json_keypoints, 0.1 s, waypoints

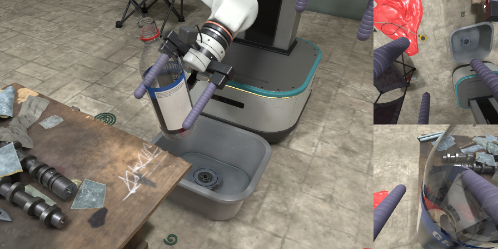R 804 83 514, 81 -16 -56, 32 -67 67, 100. L 674 322 704, 0 0 -100, 0 -100 0, 116. Camera 1233 349 890, -69 -36 -63, -48 88 3
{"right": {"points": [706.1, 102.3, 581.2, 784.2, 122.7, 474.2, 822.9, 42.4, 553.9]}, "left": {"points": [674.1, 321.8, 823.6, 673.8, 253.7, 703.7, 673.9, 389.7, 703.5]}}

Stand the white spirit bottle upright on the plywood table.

{"right": {"points": [725.7, 90.5, 572.7, 816.3, 105.8, 475.9, 846.9, 35.3, 564.0]}, "left": {"points": [674.0, 321.2, 823.9, 673.9, 253.2, 703.9, 673.9, 389.2, 703.9]}}
